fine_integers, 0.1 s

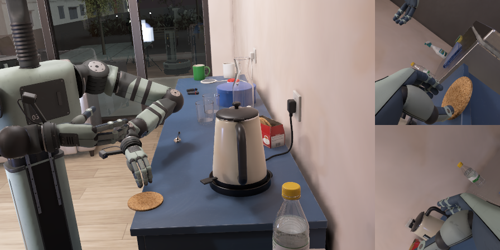R 582 -37 1149, -20 97 15, 94 23 -24, 81, tips 13 -10 103, 18 89 104, 3 90 105, -11 90 102. L 487 87 900, 49 -14 -86, -80 31 -51, 32, tips 13 -18 104, 17 -61 105, 3 -63 105, -10 -64 102. Camera 1321 -443 1390, -72 62 -32, 67 74 -8
58189,-3680,114920,-10741,-10254,-9204,8060,1251,-1033,10330,1776,8897,10428,329,8962,10529,-1056,8989,10218,48749,8662,89981,-15689,22490,-5845,3194,1268,-1752,10422,1719,-6095,10497,327,-6317,10475,-1035,-6445,10232

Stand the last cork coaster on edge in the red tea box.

58190,-3722,114914,-10736,-10257,-9214,8060,1251,-1032,10330,1776,8896,10428,329,8961,10529,-1056,8987,10219,48405,8091,89493,-15639,21696,-6735,3599,1264,-1428,10462,1721,-6318,10546,327,-6293,10528,-1039,-6479,10236
